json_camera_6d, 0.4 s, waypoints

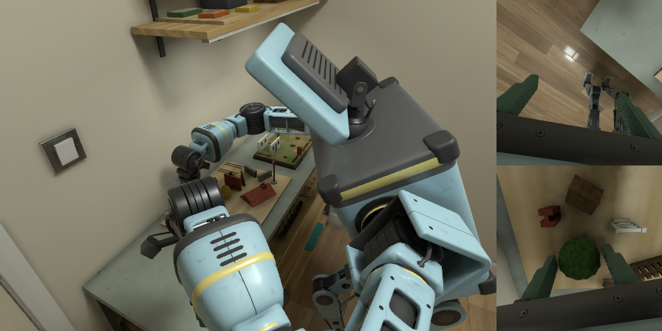R -183 150 1038, 4 83 56, 96 13 -25, 64. L -67 230 555, 5 83 55, 9 -56 83, 110. Base. Camera 741, -4 -83 -56
{"right": {"position": [-0.183, 0.150, 1.038], "rotation": [0.275, -0.550, 0.789, 0.961, 0.125, -0.247], "gripper": 0.064}, "left": {"position": [-0.067, 0.230, 0.555], "rotation": [-0.995, -0.009, 0.101, 0.089, -0.556, 0.826], "gripper": 0.110}, "base": [0.000, 0.000, 0.000]}

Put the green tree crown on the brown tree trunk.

{"right": {"position": [-0.183, 0.150, 1.038], "rotation": [0.275, -0.550, 0.789, 0.961, 0.125, -0.247], "gripper": 0.038}, "left": {"position": [-0.066, 0.230, 0.555], "rotation": [-0.995, -0.015, 0.098, 0.089, -0.559, 0.824], "gripper": 0.110}, "base": [0.000, 0.000, 0.001]}
